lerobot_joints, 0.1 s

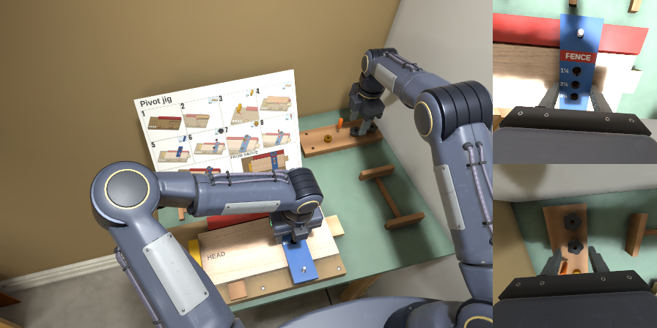R joints -7 64 -32 50 9 68 79, 648 -274 937, 0 0 -100, -100 0 0, 52. L joints 13 61 55 116 -74 68 -92, 359 28 923, 0 0 -100, 0 -100 0, 58. Torso joints 578. Base. Camera 81 177 1673, 57 -10 -82, -23 -97 -4
{"right_j1.pos": -6.8, "right_j2.pos": 63.9, "right_j3.pos": -31.8, "right_j4.pos": 49.6, "right_j5.pos": 8.9, "right_j6.pos": 67.7, "right_j7.pos": 78.9, "right_grip.pos": 48, "left_j1.pos": 12.5, "left_j2.pos": 60.7, "left_j3.pos": 55.0, "left_j4.pos": 116.5, "left_j5.pos": -74.1, "left_j6.pos": 68.3, "left_j7.pos": -91.8, "left_grip.pos": 52, "t1.pos": 577.6, "forward.pos": 0.0, "left.pos": 0.0, "turn_left.pos": 0.0}

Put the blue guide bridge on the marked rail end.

{"right_j1.pos": -6.6, "right_j2.pos": 64.3, "right_j3.pos": -31.7, "right_j4.pos": 49.9, "right_j5.pos": 9.0, "right_j6.pos": 66.9, "right_j7.pos": 78.8, "right_grip.pos": 48, "left_j1.pos": 12.6, "left_j2.pos": 60.6, "left_j3.pos": 55.2, "left_j4.pos": 116.5, "left_j5.pos": -73.9, "left_j6.pos": 68.3, "left_j7.pos": -91.9, "left_grip.pos": 43, "t1.pos": 577.8, "forward.pos": 0.1, "left.pos": 0.0, "turn_left.pos": 0.0}
